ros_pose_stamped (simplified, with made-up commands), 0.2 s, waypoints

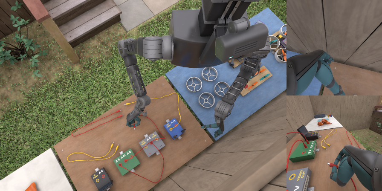R 338 -375 66, 56 18 -81, 14 -98 -12, 0, tips 18 37 105, 18 58 107, 7 46 63, -11 43 56. L 396 106 173, 25 -58 -78, -44 -78 44, 96, tips 15 12 123, 21 -106 124, 4 -106 125, -13 -107 122. Base. Camera 545 -295 1530, -28 -1 -96, 2 100 -2
right_pose: {position: {x: 0.3382, y: -0.3749, z: 0.0655}, orientation: {x: -0.949, y: -0.050, z: -0.300, w: 0.081}}
right_gripper: {position: 0.0000}
right_thumb: {thumb_x: 0.0181, thumb_y: 0.0371, thumb_z: 0.1055}
right_index: {index_x: 0.0183, index_y: 0.0580, index_z: 0.1073}
right_middle: {middle_x: 0.0068, middle_y: 0.0456, middle_z: 0.0626}
right_ring: {ring_x: -0.0105, ring_y: 0.0434, ring_z: 0.0557}
left_pose: {position: {x: 0.3957, y: 0.1060, z: 0.1735}, orientation: {x: 0.926, y: -0.181, z: 0.187, w: 0.275}}
left_gripper: {position: 0.0960}
left_thumb: {thumb_x: 0.0150, thumb_y: 0.0120, thumb_z: 0.1231}
left_index: {index_x: 0.0211, index_y: -0.1057, index_z: 0.1242}
left_middle: {middle_x: 0.0040, middle_y: -0.1062, middle_z: 0.1253}
left_ring: {ring_x: -0.0126, ring_y: -0.1069, ring_z: 0.1215}
base: {forward: 0.0000, left: 0.0000, turn_left: 0.000}

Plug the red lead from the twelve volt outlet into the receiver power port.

right_pose: {position: {x: 0.3314, y: -0.3537, z: 0.0780}, orientation: {x: -0.927, y: -0.171, z: -0.316, w: 0.106}}
right_thumb: {thumb_x: 0.0201, thumb_y: 0.0531, thumb_z: 0.0955}
right_index: {index_x: 0.0223, index_y: 0.0420, index_z: 0.0973}
right_middle: {middle_x: 0.0068, middle_y: 0.0457, middle_z: 0.0627}
right_ring: {ring_x: -0.0100, ring_y: 0.0432, ring_z: 0.0563}
left_pose: {position: {x: 0.3959, y: 0.1065, z: 0.1735}, orientation: {x: 0.926, y: -0.181, z: 0.188, w: 0.274}}
